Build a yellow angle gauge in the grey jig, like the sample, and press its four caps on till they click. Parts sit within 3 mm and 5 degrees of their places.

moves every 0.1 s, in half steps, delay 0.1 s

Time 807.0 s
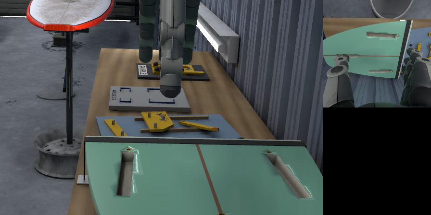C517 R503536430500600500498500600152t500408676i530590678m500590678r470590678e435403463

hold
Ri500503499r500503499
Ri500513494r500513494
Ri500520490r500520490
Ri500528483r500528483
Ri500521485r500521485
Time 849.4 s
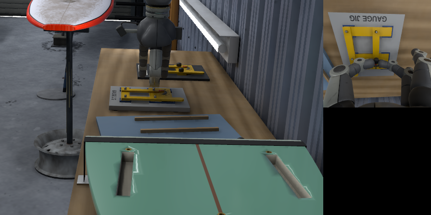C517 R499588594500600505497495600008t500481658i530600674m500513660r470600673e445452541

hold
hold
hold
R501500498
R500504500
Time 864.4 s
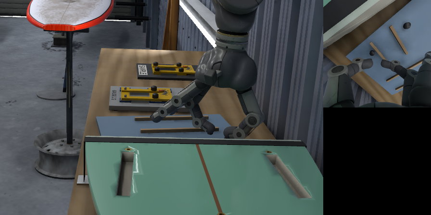C517 R532588496495600503413494549019t500477658i530625657m500520660r470625657e476442477

R505516489
hold
hold
hold
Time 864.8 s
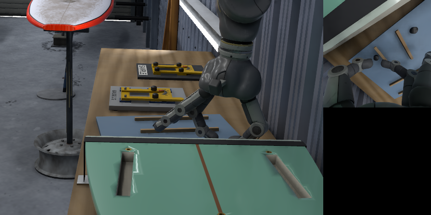C517 R533590495495600503412494548019t500477658i530625657m500520660r470625657e477443476

R501508498498500499500
R502516496
R501518498
R500514500t500505500m500496500
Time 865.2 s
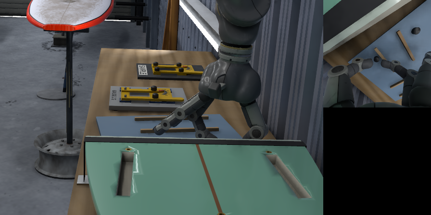C517 R533593494495600502412495548019t500477658i530625657m500520660r470625657e478445477

R500508500m500495500
R500504500t500505500m500495500
Rt500504500m500495500
Rt500503500m500495500
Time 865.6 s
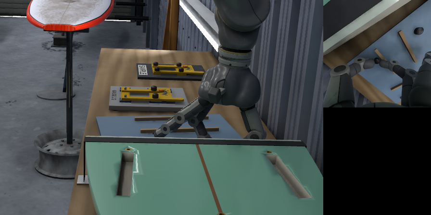C517 R533594494496600502412495548010t500482658i530625657m500515660r470625657e478446477

Rt500499500m500499500
Rt500500499i500498501m500497498r500498502
Rt500502498i500494505m500495497r500493506
R500502500i500493506r500493506
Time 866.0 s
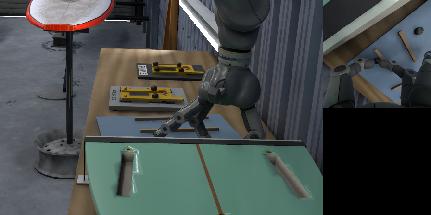C517 R533594494496600502412495548008t500482658i530623658m500514660r470624658e478446477

R500498500t500504498i500492506m500495498r500492506
R497486501i500492506r500492506
R496470505i500492506r500492506
R488462517i500492505r500492505e482470516
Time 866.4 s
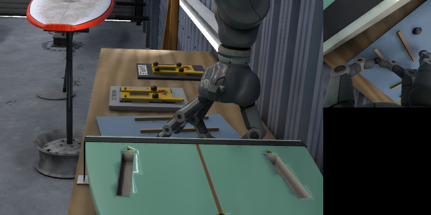C517 R533592495496600502412495548008t500482658i530614665m500514660r470614666e478445477

R478466534t500503498i500492505r500492505
R468474551i500493504r500493504
R457484566i500493504r500493504
R451492574
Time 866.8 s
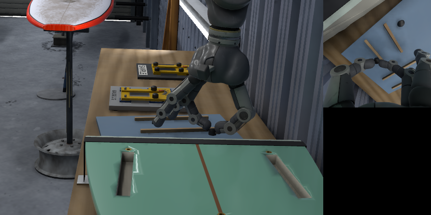C517 R527585503496600502412495548008t500482658i530605671m500514660r470605671e473438481

R448496582
R444500585
R444500585
R446500585
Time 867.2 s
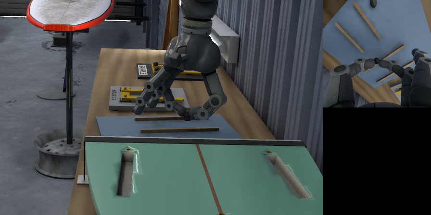C517 R514584524496600502413495548008t500482658i530601673m500514660r470601674e467434495

R444500585e474496558
R444500585e471496559
R444500585e472498553
R445500583e471500550
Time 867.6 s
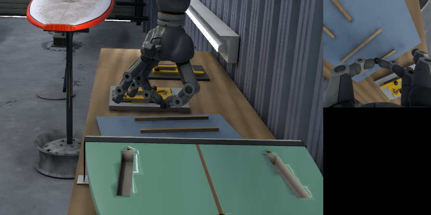C517 R503584541496600502413495548008t500482658i530601673m500514660r470601674e462433505

R445500583e468502551
R446500585e468504551
R445500583e469506550
R450502576e471510546
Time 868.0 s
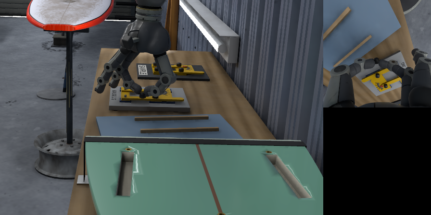C517 R490584560496600502413495548008t500482658i530601673m500514660r470601674e455434517

R456506568
R465512552
R478516534
R490512513
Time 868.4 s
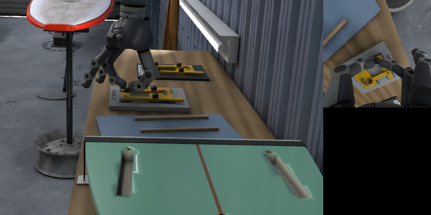C517 R481586574496600502413496548008t500482658i530601673m500514660r470601674e449437526

hold
hold
R500498500
hold
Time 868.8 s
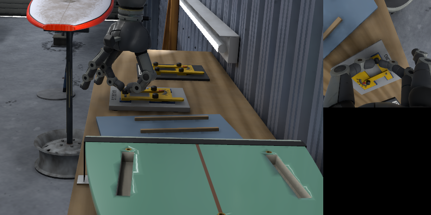C517 R481587574496600502412495548008t500482658i530601673m500514660r470601674e449438527

hold
R502500501
R502500501502500501500
R500502500
R501506498
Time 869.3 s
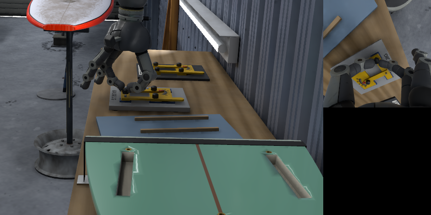C517 R481588575495600503413494548008t500482658i530601673m500514660r470601674e450438527

R500510500
R500510500
R500510500
R500508500
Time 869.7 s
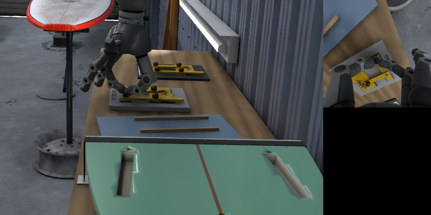C517 R481590575495600503412494548008t500482658i530601673m500514660r470601674e450439527

Rt500503499i500499500m500494497r500499500
hold
hold
R498502499t500501500m500497499
R498498499t500500499m500499500
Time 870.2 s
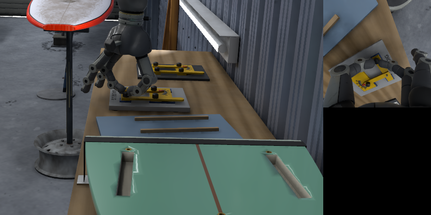C517 R481590575495600503412495548008t500482658i530600674m500514660r470600674e451440528

Rt500498500m500502500
R500496500t500497500m500503500
R500492500t500497500
R500488500t500505500i500525483m500495500r500525483
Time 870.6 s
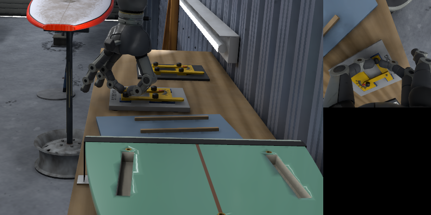C517 R481589575495600503412494548011t500481658i530600674m500515660r470600674e450439527

R501490498m500495500
R500492500m500495500
R500498500t500504500m500495500
Rt500504500m500495500
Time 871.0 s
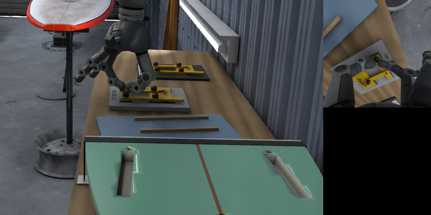C517 R481587575495600503413494548003t500485658i530623658m500511660r470623659e450438527

R500502500t500504500
R500504500t500504500
R500512500t500500499m500497498
R500520500t500501499i500496504m500496498r500496504
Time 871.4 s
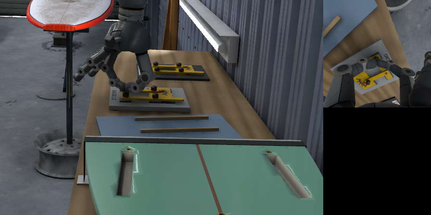C517 R481588575495600503413494548000t500488658i530624657m500508661r470624657e450438527

R501528498t500502499i500494505m500495498r500494505
R501538498i500493506m500494498r500493506
R498536499i500492506r500492506
R498534499i500492506r500492506
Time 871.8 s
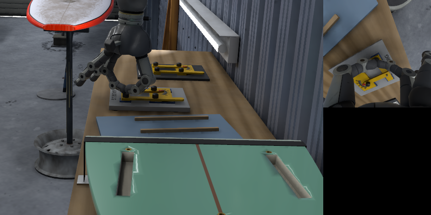C517 R481590575496600503413495548000t500489654i530618662m500508657r470618662e451440528

Ri500492506m500494501r500492506
Ri500492505r500492505
R498528499t500501502i500493504r500493504
R498510499t500498503i500501500m500498502r500501500
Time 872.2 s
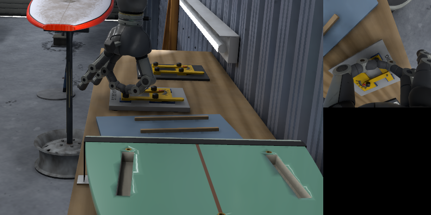C517 R481590575496600503413495548000t500489654i530610668m500508657r470610668e451440528

R499488497t500493503i500512492m500506503r500512492
R503478484499498502500t500490503i500515489m500512503r500515489
R508474468i500510492m500512501r500512490
R512480448500496500500t500494501i500508493r500509492e503474473
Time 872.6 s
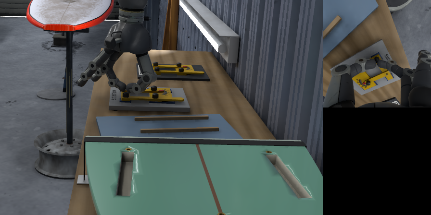C517 R481587573495600503412494547010t500482657i530619662m500515660r470618663e451436524

R515490432m500503500r500505496
R520496417500496500500r500503497
R524500408500494500500
R525500406500494500500
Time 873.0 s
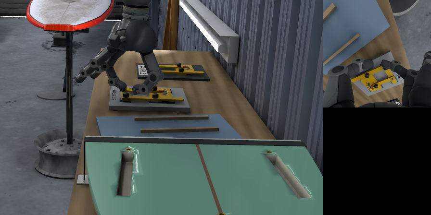C517 R485585559495600503411495545018t500478658i530625657m500520660r470623658e453432517

R523500405500494500500
R524500403
R524500403499496502500
R523500405499494502500e517492448
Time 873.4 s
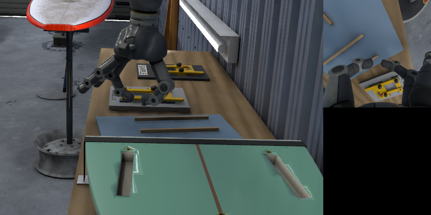C517 R490585538496600503409495541019t500478658i530625657m500520660r470625657e459429504

R523500405498494499500e514492449
R523500405498496499500e515494443
R524500403500496500500e516496439
R525502406500496500500
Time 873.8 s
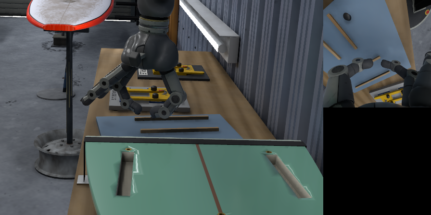C517 R495585517495600502407495537019t500478658i530625657m500520660r470625657e462427491

R524502408500496500500
R519508414499494502500
R517514424498494499500
R513522447
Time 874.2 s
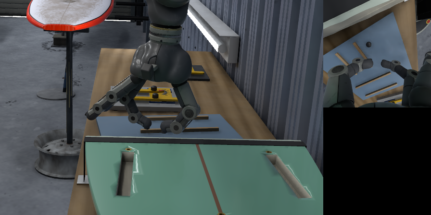C517 R501586494494600502406494533019t500478658i530625657m500520660r470625657e467428474

R510522469500498500500
R504514486
R502504496
hold
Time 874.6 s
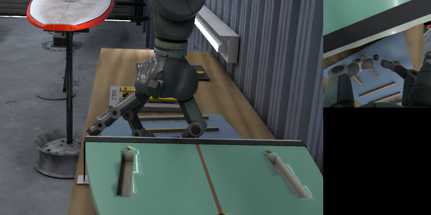C517 R503590488495600502405494531019t500478658i530625657m500520660r470625657e469430471

hold
R500510500498502499500
R500520500
R499520502
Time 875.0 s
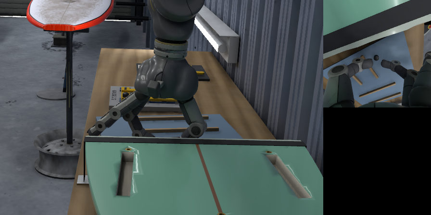C517 R503591488495600502405495532019t500478658i530625657m500520660r470625657e470432473

R500514500t500505500m500496500
R500508500t500506500m500495500
R500506500m500495500
Rt500504500m500495500
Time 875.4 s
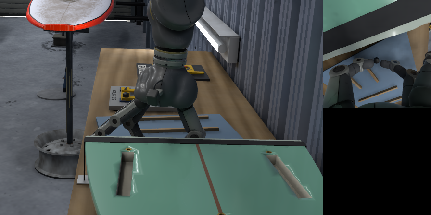C517 R503594488495600502406495532013t500481658i530625657m500517660r470625657e471433473

Rt500503500m500495500
Rt500499500m500499500
Rt500500499i500497503m500497498r500497503
Rt500501498i500493506m500495497r500493506
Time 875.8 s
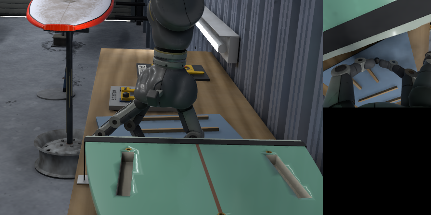C517 R503594488495600502406495532008t500483658i530625657m500514661r470625657e471434473

R500502500t500503498i500493506m500495497r500493506
Ri500492506r500492506
Ri500492506m500495498r500492506
R500492500i500492506r500492506
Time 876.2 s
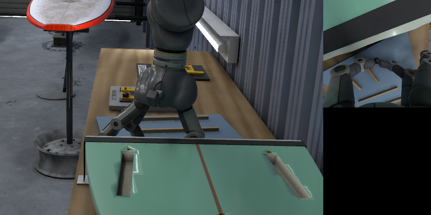C517 R503594488495600502406495532008t500482658i530616664m500514660r470616664e471434473

R499478502i500492505r500492505
R497466512i500493504r500493505
R494462528
R489468548i500494503r500495503
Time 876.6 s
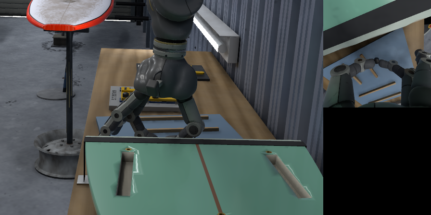C517 R502589490495600502406495532008t500482658i530606670m500514660r470607670e469430473

R485478568i500494503r500499500e481484551
R483488582e483492562
R480496592r500499500e486500564
R479498596r500496502e487504562
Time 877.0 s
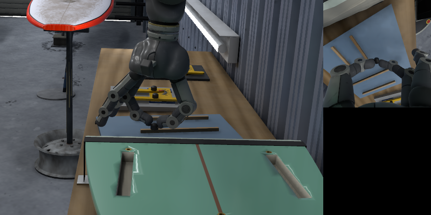C517 R498585509495600501406495532008t500482658i530601673m500514660r470605671e464427486

R478500598e487506562
R477500599e485508561
R477500599
R480500598
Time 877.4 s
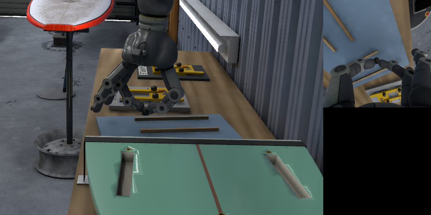C517 R494585528495600501406495532008t500482658i530600673m500514660r470601673e461428497

R478500598
R478500598
R478500598
R480500598
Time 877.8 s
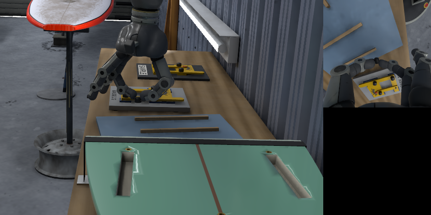C517 R489585550495600501406495533008t500482658i530600673m500514660r470601673e457431510

R478500598
R478498598e475524557
R478500598
R480502594
